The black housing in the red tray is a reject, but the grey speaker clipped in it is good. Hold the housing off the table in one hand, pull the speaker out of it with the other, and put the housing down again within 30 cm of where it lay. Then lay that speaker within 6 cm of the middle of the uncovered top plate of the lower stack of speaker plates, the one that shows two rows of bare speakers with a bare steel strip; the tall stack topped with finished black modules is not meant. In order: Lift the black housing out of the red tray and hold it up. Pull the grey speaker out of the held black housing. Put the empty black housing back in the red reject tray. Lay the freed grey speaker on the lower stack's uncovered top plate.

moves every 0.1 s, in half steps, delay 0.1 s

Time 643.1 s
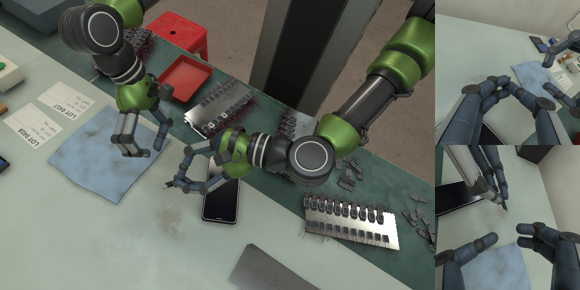C557 R479628325521570432445451432027t500477630i512521630m488521630e504566422 L495631315421558479453464580000t500506644i512494646m488498645e602565365

R512504492492494497500 L504498498530480497500
R514504491494494496500 L504496498530480497500
R514506491495494498500 L504498498530480497500
R513506490495494498500 L504498498530480497500
R515506489493494499500 L504498498530480497500
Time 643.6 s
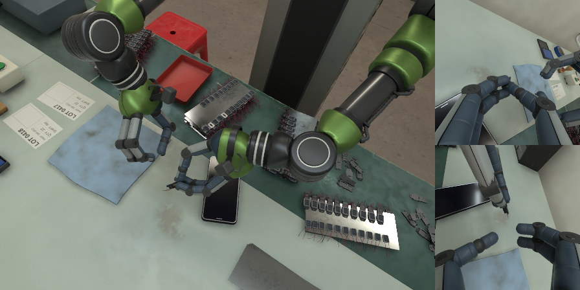C557 R481629323525567430448449432027t500477630i512521630m488521630e504566422 L495631314425563481442450564000t500506644i512494646m488498645e603565366

R515506489493494499500 L504496498530480499500
R515508489493492499500 L503498496530480499500
R515508489495492498500 L504498498531482501500
R516508488495494498500 L503498496531482501500
R516508488495494498500 L503498496531482501500
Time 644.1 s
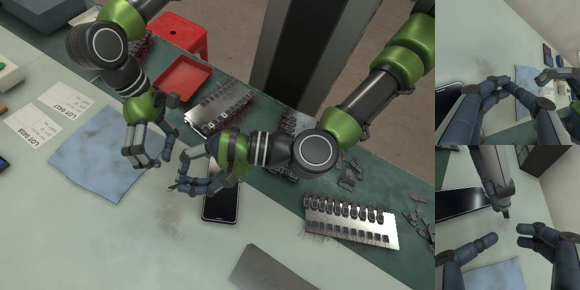C557 R484631321529564429450446432027t500477630i512521630m488521630e503566420 L496631314428568485434439544000t500506644i512494646m488498645e604565367

R518508487493494499500 L503498496531482501500i500510495
R518508487493494499500 L504498498531482501500
R517510485493494499500 L504498498534482502500
R517508485493494499500 L504498498534482502500
R517510485493494499500 L503498496534482502500
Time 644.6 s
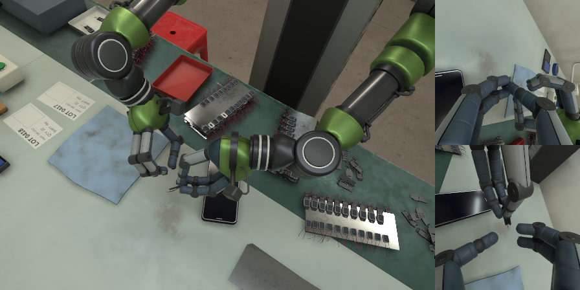C557 R487632318533560427453444432027t500477630i512521630m488521630e502566419 L496631313429570492430432521000t500506644i512494646m488498645e604565367

R515508489495494498500 L503498496528486502500
hold
L503498501
L501498502503498501500
hold
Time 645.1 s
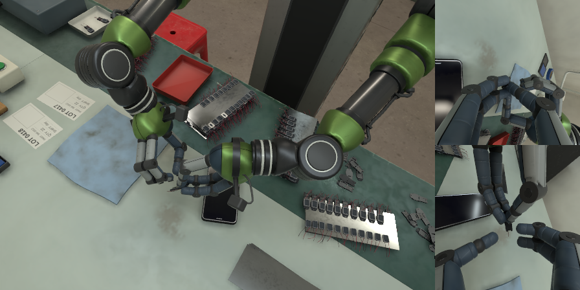C557 R490634316536558427454442432027t500477630i512521630m488521630e501566417 L496631313428570497430429506000t500506644i512494646m488498645e604565367

hold
hold
R504502494
R507504486501496502500
R510506480
R512508479501494502500
